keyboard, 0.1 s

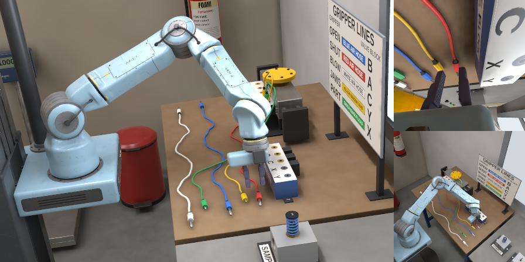R 76 825 1378, 2 97 -25, 99 1 12, 27. Camera 870, -5 43 90, 99 11 0

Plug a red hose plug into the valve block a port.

> f2 s2 i1 e1 x3
